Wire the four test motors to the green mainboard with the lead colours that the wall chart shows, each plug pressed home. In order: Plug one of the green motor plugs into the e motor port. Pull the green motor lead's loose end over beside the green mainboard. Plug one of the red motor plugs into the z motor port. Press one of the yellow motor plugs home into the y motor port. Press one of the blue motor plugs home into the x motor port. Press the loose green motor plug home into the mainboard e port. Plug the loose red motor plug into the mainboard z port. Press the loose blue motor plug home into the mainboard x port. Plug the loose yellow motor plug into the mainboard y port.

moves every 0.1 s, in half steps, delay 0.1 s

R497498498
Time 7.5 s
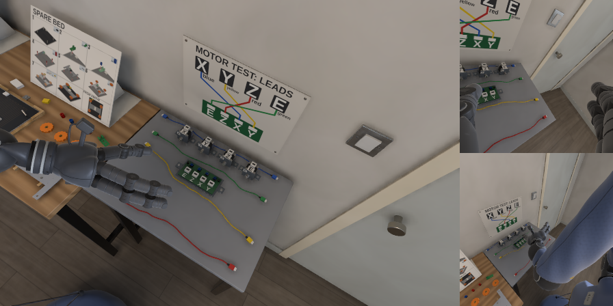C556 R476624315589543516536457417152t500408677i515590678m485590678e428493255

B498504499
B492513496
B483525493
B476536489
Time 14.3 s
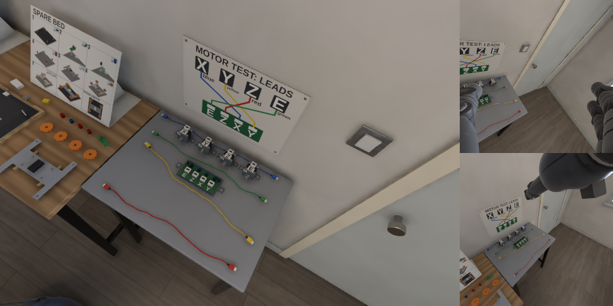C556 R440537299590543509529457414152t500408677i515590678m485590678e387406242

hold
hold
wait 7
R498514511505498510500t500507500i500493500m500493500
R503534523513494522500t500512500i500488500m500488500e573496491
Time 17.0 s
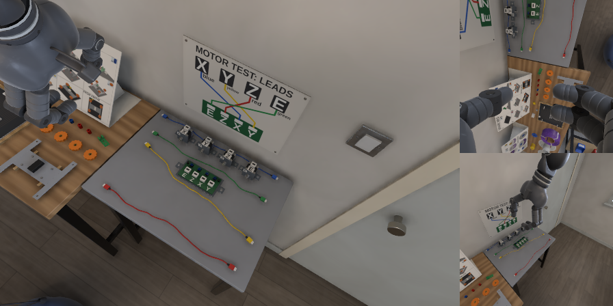C556 R447587334483589543442527423046t500460667i515528660m485528660e508461212

R508564540516568573500t500510491i500497500m500497500e595664441
R508560537515568572500t500507497e574652447
R504558535512564568500t500506499e559642457
R502554532513560564500t500495503i500498499m500498499e545628464
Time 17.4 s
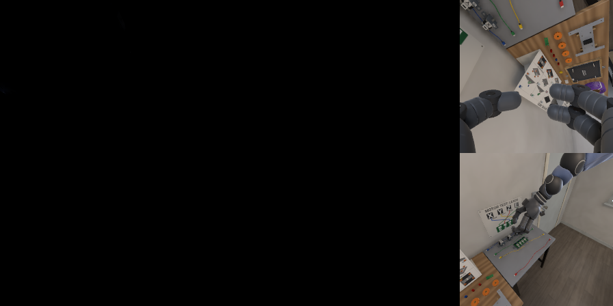C556 R449598342469573560410497457034t500470659i515526660m485526660e521484205

R502552532512558561500t500502500i500499500m500499500
R503550530510556560500i500501500m500501500
R503548530510556560500i500501500m500501500
R501550529510556560500e515598509
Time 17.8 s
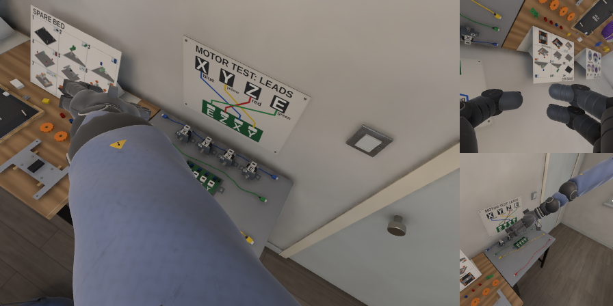C556 R451610351470553579412452499031t500472659i515526660m485526660e529512202

R500550531510554560500t500501500e510594522
R499548532510554560500e505592534
R497548531510554560500e503594542
R496548530510554560500e495596551
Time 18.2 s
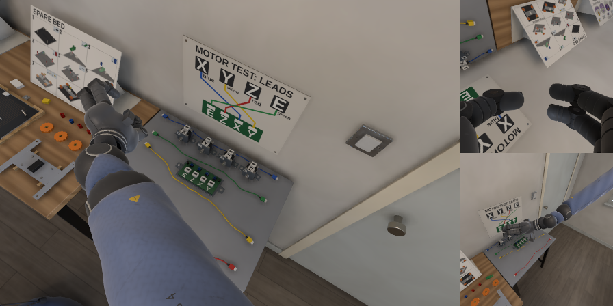C556 R452621358484539591446420525031t500473659i515526660m485526660e530530209

R496548530511554563500e490600555
R496552533512556566500e483606562
R497554536512558568500e476608570
R498554538513564571500e466610578
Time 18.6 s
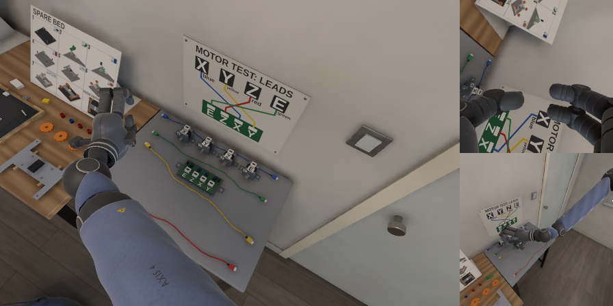C556 R454631365505531595500405531031t500473659i515526660m485526660e526550222

R496560542512568576500e458614580
R495560544513568578500e452616574
R494558541514566577500e452610560
R495548535513558564500
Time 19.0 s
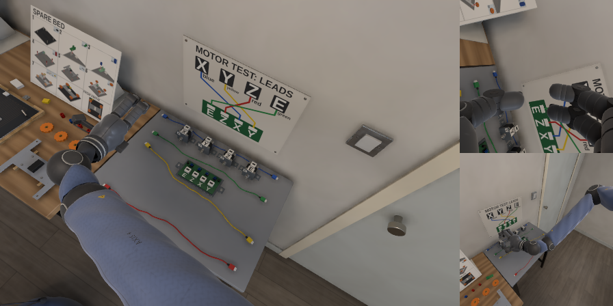C556 R455644374531534589561421509031t500473659i515526660m485526660e517572236

R494536529509548550500
R494530525508540545500e466592498
R495528523507538542500e463600484
R496526521506534536500
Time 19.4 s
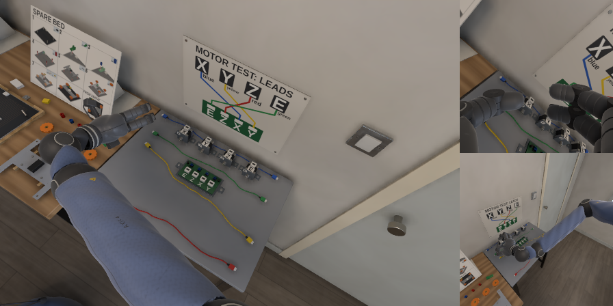C556 R456652379543542580582445485031t500473659i515526660m485526660e512586238

R497526520504532535500
R500526519504532535500
R500528519504534535500
R499528521505534534500
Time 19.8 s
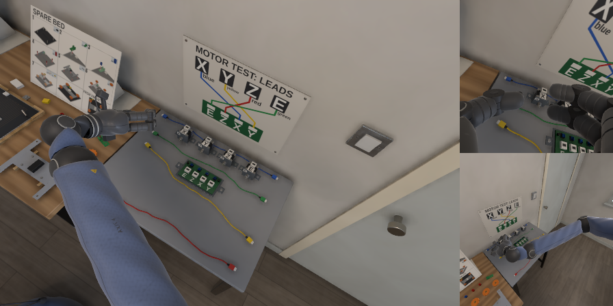C556 R456658384548553570587469463031t500473659i515526660m485526660e500610233

R498528522504536535500
R500528523504538535500
R500532523503538537500
R500532526501542540500
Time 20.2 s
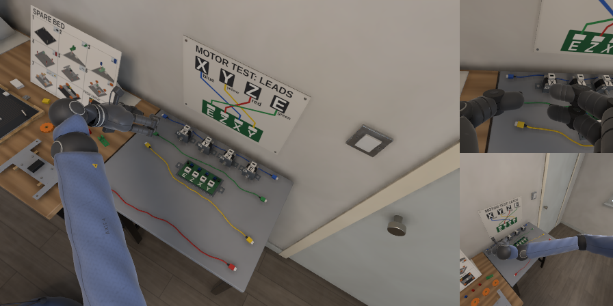C556 R457666389549567556578496438031t500473659i515526660m485526660e473640232

R500538526500546542500
R499538528499550544500
R501542529496554545500
R500544531493556545500
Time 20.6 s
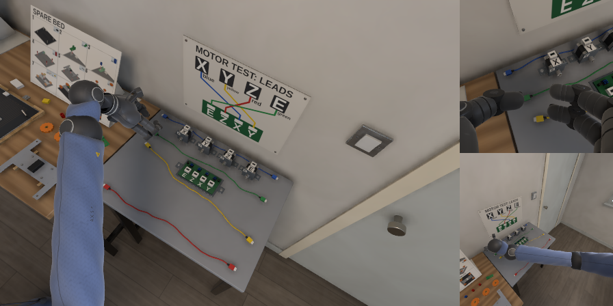C556 R459675393541582541554514417031t500473659i515526660m485526660e451651239

R502548532490558548500
R505556534483566551500
R504560533479568550500
R500550526478560543500
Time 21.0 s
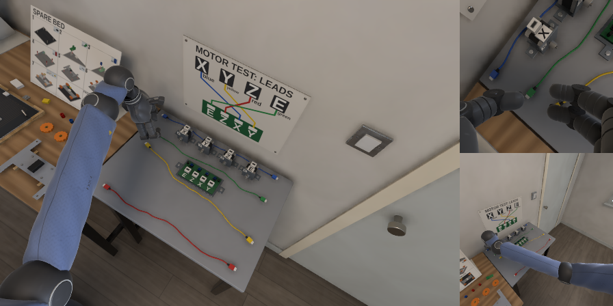C556 R460691399517598513499514401031t500473659i515526660m485526660e423648264

R498542518482546533500
R498532511488528520500e483444574
R497524505492514509500e491460549
R496508502496506502500
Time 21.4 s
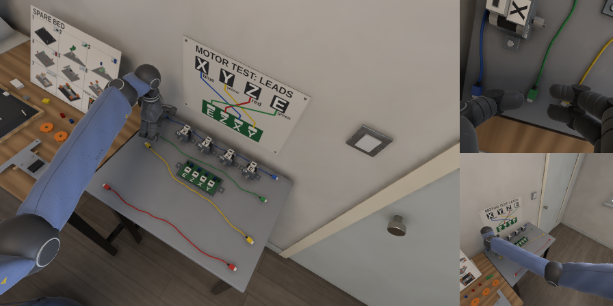C556 R460700401500600501474500403031t500473659i515526660m485526660e418638278

hold
hold
hold
hold
hold
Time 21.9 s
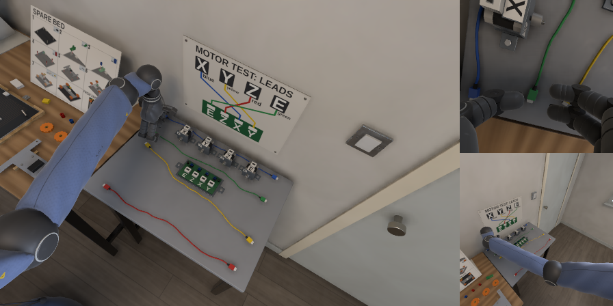C556 R459700401500600500473500404031t500473659i515526660m485526660e418638279

R497494501
R496492500
hold
hold
hold
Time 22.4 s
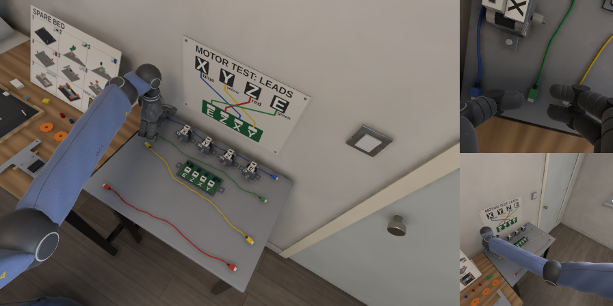C556 R459699401500600500473500404031t500473659i515526660m485526660e418638279

R503506499500502500500t500501500i500499500m500499500
R509514501500504500500t500505498i500497499m500497499
R511518502499506497500t500503500i500497500m500497500
R508518502499506497500t500505498i500496499m500496499
